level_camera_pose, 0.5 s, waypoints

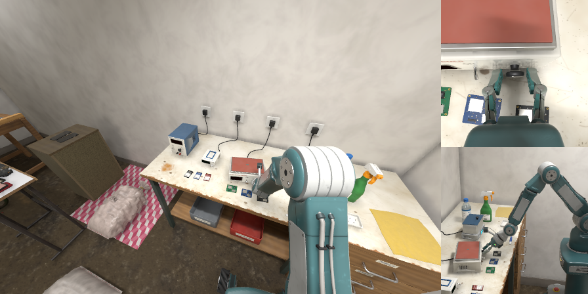R 202 654 516, 15 70 70, 99 -10 -11, 34. Camera 1495, 0 62 78, 100 0 0
R550664379515570570599490489034

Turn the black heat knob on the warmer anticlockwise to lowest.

R551664379476562574588546490034
